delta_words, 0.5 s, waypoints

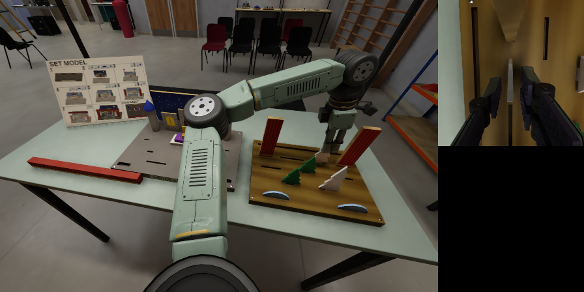R 362 378 405, 20 98 -4, -19 0 -98, 21. Base. Camera 468, 0 69 73, 100 0 0

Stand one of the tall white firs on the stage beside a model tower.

R right 0 close 21 B500500500
